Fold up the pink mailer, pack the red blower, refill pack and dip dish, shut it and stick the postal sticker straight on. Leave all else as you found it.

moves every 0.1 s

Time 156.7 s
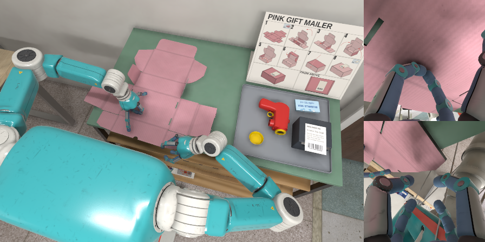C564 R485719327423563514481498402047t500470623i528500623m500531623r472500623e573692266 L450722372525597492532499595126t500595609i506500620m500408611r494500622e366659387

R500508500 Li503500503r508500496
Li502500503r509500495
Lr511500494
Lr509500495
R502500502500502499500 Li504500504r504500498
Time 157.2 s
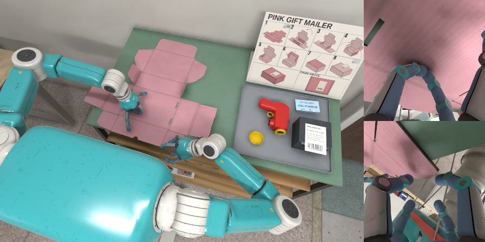C564 R485721327424563515480499402048t500470623i530500623m500531623r470500623e572692265 L450722372525597492532499595126t500595609i505500620m500408611r495500622e366659387

R504500507500504499500 Li505500504r502500499
R506500511501505499500 Li506500504r501500499
R507501512501506499500 Li508500505
R505498509 Li510500506
R503493505500501499500 Li512500506
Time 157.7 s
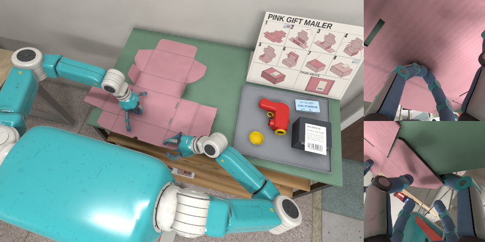C564 R487722332426564521472500404048t500470623i530500623m500531623r470500623e572692265 L450722372525597492532499595126t500595609i504500620m500408611r494500622e366659387

R501488503499497497500 Li514500506
R501484504499493496500 Li516500507
R499481506499491495500 Li517500507
R495479508499491495500 Li516500507
R490479509499491496500i499500500
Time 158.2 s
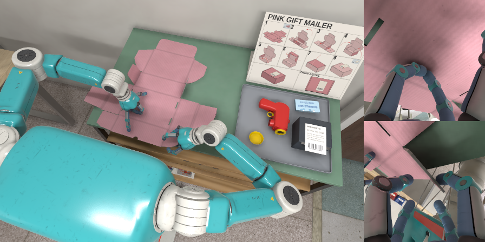C564 R487713335429570512483500401048t500470623i531500623m500531623r470500623e573688277 L450722372525597492532499595126t500595609i505500620m500408611r494500622e366659387

R486481510500492497500 Li515500507
R482484510500493497500
R477488510499494496500i498500499 Li514500506
R474494510500496496500 Li513500506
R473501510500499496500i498500499 Li512500506
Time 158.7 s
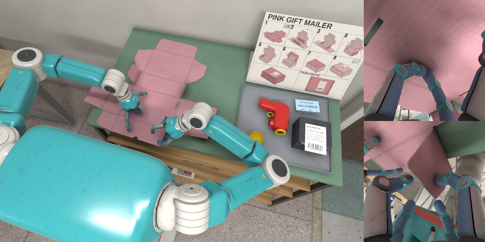C564 R476707340433575503495500400048t500470623i531500623m500531623r470500623e567687298 L450722372525597492532499595126t500595609i506500620m500408611r494500621e366659387

R474506508500500495500i498500500 Li510500506r504500499
R476511508500500494500 Li508500505r505500498
R480515507500500494500 Li507500505r507500498
R483518505500500493500 Li506500505r508500497
R490503505500503494500 Li505500504r509500496
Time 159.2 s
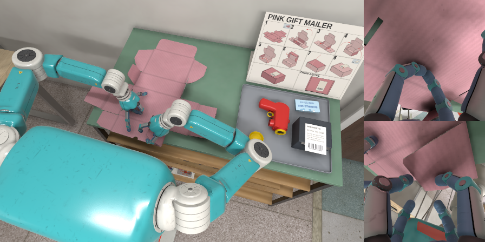C564 R464714344442582503496500400048t500470623i529500623m500531623r470500623e557690312 L450722372525596492532499595126t500595609i506500620m500408611r495500622e366659387

R500474505500506498500 Li504500504r510500495
R511457510499509498500
R521460517498512493500i501500500
R529471526498513489500 Li505500504r500500499
R534482532497513486500 Li507500505
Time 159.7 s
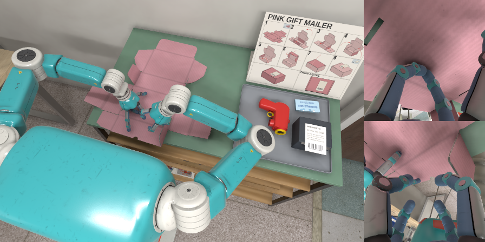C564 R472698352453588511477500403048t500470623i529500623m500531623r470500623e558676319 L450722372525596492532499595126t500595609i505500621m500408611r496500622e366659387

R529491526497511488500 Li508500505
R514496512498505494500 Li510500506
Li513500506r502500499
Li515500507
Li517500507
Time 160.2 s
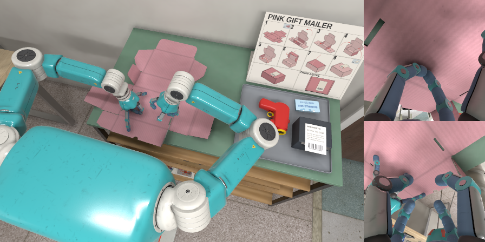C564 R480696359465593512468500405048t500470623i530500623m500531623r470500623e558670321 L450722372525597492532499595126t500595609i504500620m500408611r494500622e366659387

Li518500507
Li520500507
R499500500
Li518500507
Li515500506
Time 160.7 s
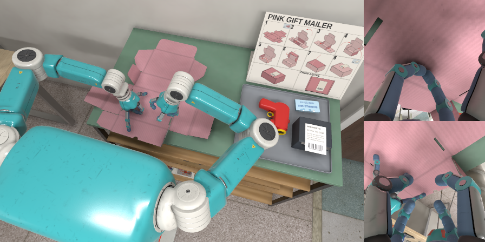C564 R480696359464593512468500405048t500470623i530500623m500531623r470500623e558670321 L450722372525596492533499595126t500595609i506500620m500408611r495500622e366659387

Li512500506
Li510500506r502500499
Rt500496500i505500500m500504500r496500500 L498501500t500484511i519500505m500523512r490500502
Rt500488500i513500500m500512500r487500500 L494480503t500466514i524500504m500532512r475500502
Rt500485500i516500500m500516500r484500500 L488458509i524500503
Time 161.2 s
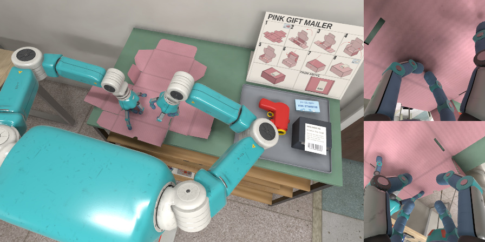C564 R480696359464593512468500405052t500467623i532500623m500532623r468500623e558670321 L450721372525597492532500595126t500587615i511500621m500417617r491500622e365657387

L475458521t500475504m500519503
Rm500507500 L461473532500500501500t500480501m500514501
L453482539t500481500i502500500m500513500
L454484540t500484500m500512500
Rt500499500 L458485543500500501500t500489500m500512500
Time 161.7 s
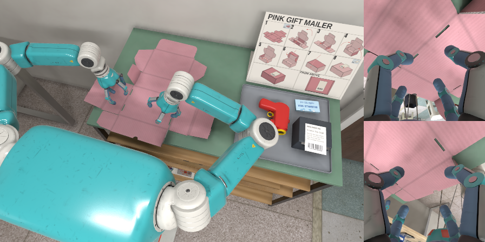C564 R480696359464593512468500405079t500454623i546500623m500546623r454500623e558670321 L429704390524597492532500595081t500544623i530500623m500450623r470500624e345648383

L463489547t500488500m500512500
R500499499 L474497554501500502500t500490500m500512500
R498500500500500499500 L486503559t500494500m500512500
R489501507499499494500 L493507561501500502500t500497499i496500499m500504500r503500499
R478503514497498490500 L495510561501500502500t500491497i487500496m500511497r512500495
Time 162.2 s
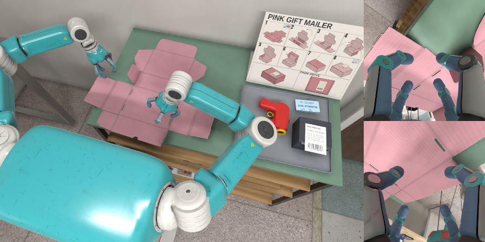C564 R479696360466593512468500405080t500453623i546500623m500546623r454500623e555669324 L417703416522597492532500595054t500532624i530500623m500465623r470500623e345649383

R472504516496497487500 L496517555t500499500i499500500m500502500r500500499
R473505516496496487500 L498524543502500501500i504500501m500503501r496500501
R473504516497496487500 L499533524m500500501
R474505515497497487500 L499537505
R476509513497497488500 L496527488501500501500m500501500
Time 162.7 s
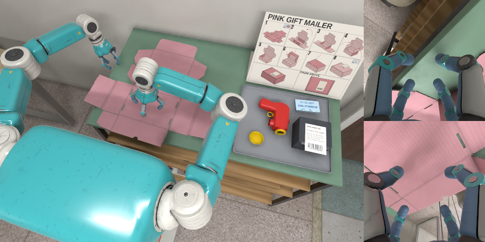C564 R464700370491600502475500403080t500453623i546500623m500546623r454500623e533662340 L415719438520598493532500595048t500530623i529500623m500469623r470500623e358658386

R480514511498497491500 L493510478
R488518506499499495500e482495506 L493501477e476495495
R495522502500500498500e493501502 L494500480
R500523501e500509499 L495499483
R500523499 L495499483
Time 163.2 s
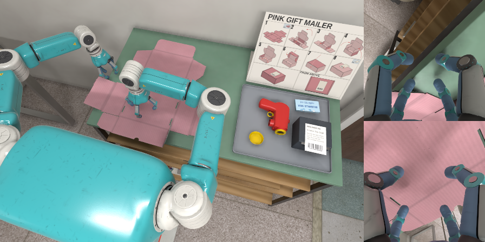C564 R459711373500600500478500403080t500453623i546500623m500546623r454500623e523662343 L412722428519598494532500595047t500530623i530500623m500470623r470500623e347657384

R499513499 L494498484
L495494485
R500499499 L498472492499500499500
L501451495499500498500
L502456476498500495500
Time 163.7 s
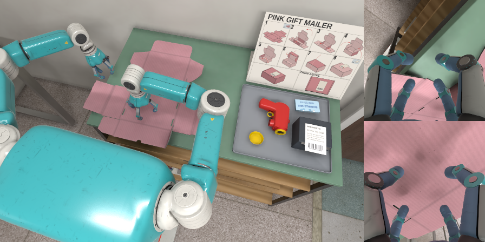C564 R458715373500600500478500403080t500453623i546500623m500546623r454500623e523664343 L410711422521598493532500595047t500530623i530500623m500470623r470500623e341651382

L500473451497500492500
L497485440496500490500
L498488437496500489500
L499490435496500489500e468492477
L500492436495500489500e470492477
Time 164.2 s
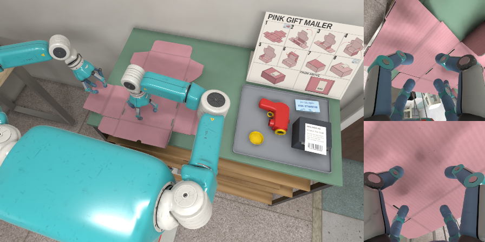C564 R458715373500600500478500403080t500453623i546500623m500546623r454500623e524664343 L410702392538592488532499595047t500530623i530500623m500470623r470500623e323646371

L501497436495500487500e472495476
L503503436494501486500
L506511437489504485500
L509517441484507484500
L510521442482509481500
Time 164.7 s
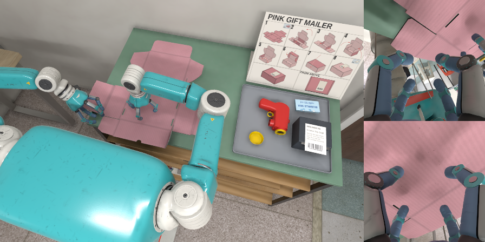C564 R458714373500600500478500403080t500453623i546500623m500546623r454500623e524664343 L414705357559575471538506592047t500530623i530500623m500470623r470500623e312649361

L510520446482509480500
L506512466489505487500
L502503488496502495500
hold
hold
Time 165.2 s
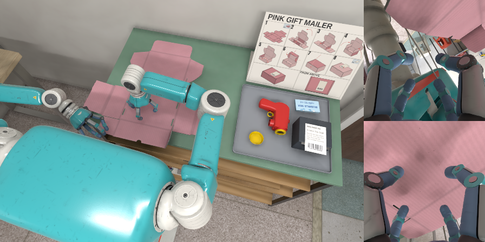C564 R459714373500600500478500403080t500453623i546500623m500546623r454500623e524664343 L417711342569556454547513587047t500530623i530500623m500470623r470500623e311661359

R499505499 L498509501505496501500
R499512498500501500500 L497517501509493502500
R499511498500502500500 L498514499508495501500e495509493
R499506499 L499509499505496501500e493521488
R499505499 L500507498504498501500e493534483
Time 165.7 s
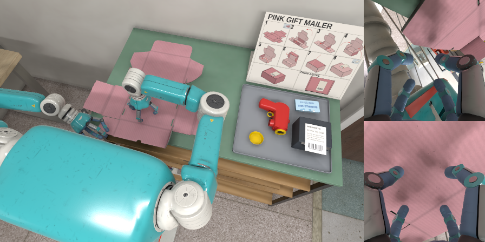C564 R458719373500600500476500403080t500453623i546500623m500546623r454500623e523666342 L416717342571562466540505592047t500530623i530500623m500470623r470500623e309665356

R500505498 L503506495504500500500e495554474
R500504499500501500500 L501506498504498500500e497570459
R500505499 L496506508503493501500e499557458
R499508499 L497503514502492501500e501528477
R500510500 L502501515501495500500
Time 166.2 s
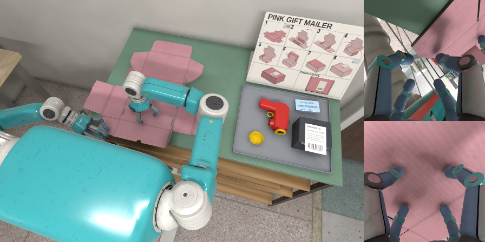C564 R458723372500600500475500403080t500453623i546500623m500546623r454500623e523668342 L416720345572564475533500594047t500530623i530500623m500470623r470500623e307690340

R500511500 L505500515500496500500
R500512500 L504498511500497501500
R501512500 L501493505
L500488503501503502500
Ri501500502 L502484504502507504500
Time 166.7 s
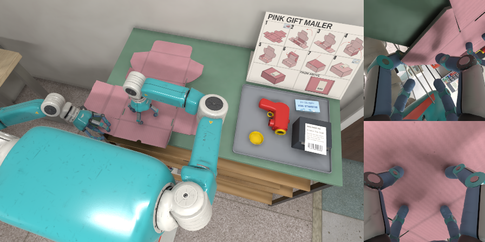C564 R458723372500600500475500403080t500453623i547500622m500547622r453500623e523668342 L417718350572566477531500595047t500530623i531500623m500470623r470500623e309690343

L505481505501509504500
Rm500501502 L508478504501509504500
Rr500500501 L513478503502508504500
L518480501501505503500i498500500
Ri501500502 L522484499501501503500
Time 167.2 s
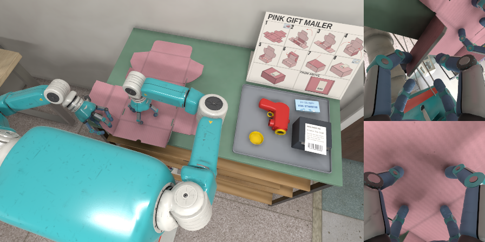C564 R458723372500600499475499403080t500453623i546500623m500546623r453500623e523668342 L421709351563571470543499590047t500530623i532500624m500470623r470500623e319688358

Rt500500499r499500501 L525488496502498503500i496500499
L527494494502496503500
L528500493502495504500i495500499
Rt500500501r499500501 L527506494502497505500
Rt500500501 L525512494502499505500i496500499
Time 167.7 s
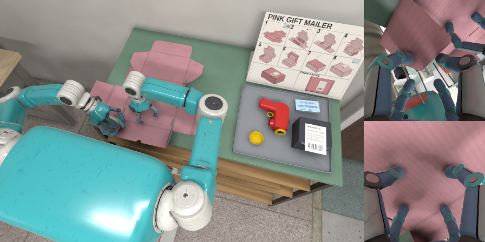C564 R458723372500600499475499403080t500453623i546500623m500546623r454500623e523668342 L437707348559577476539500592047t500530623i530500623m500470623r470500623e338691370

L521516495502499506500
L517518496503500506500
Ri502500502 L508501501502499505500
Rm500502501r499500501 L496469509501497502500i500500501
L486453522500496500500i501500501
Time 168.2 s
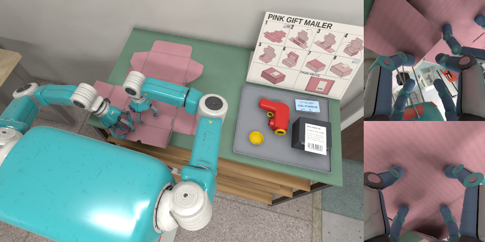C564 R458723372500600499475499403080t500453623i546500623m500546623r454500623e523668342 L443710347552583479537500593047t500530623i527500622m500470623r470500623e349690375

L480459536499495499500i502500501
L478470547499493498500i502500500
L477479554499493498500
R501513500r498500501 L482488543499494498500
L492495521
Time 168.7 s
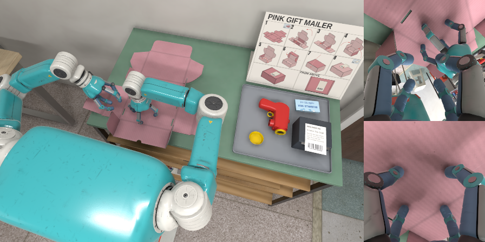C564 R458723372501600499475500403080t500453623i546500623m500546623r454500623e523668342 L431692370557581485525500597047t500530623i530500623m500470623r470500623e335678374

hold
Ri503500501
L500500501
L498499512503502496500t500508500i509500500m500492500r492500500
Rm500503501 L496498530507507487500t500511500i512500500m500488500r488500500
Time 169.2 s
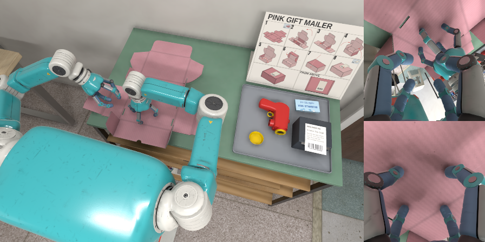C564 R458723372500600499475500403080t500453623i546500623m500546623r454500623e523668342 L431692374559580486526498597050t500532623i531500623m500469623r469500623e334679373

L494498543510510482500
L494498548512510480500m500494500r494500500
L496498548512510480500
Rr497500500 L497500547511510480500
Rm500503500 L500503548511509481500
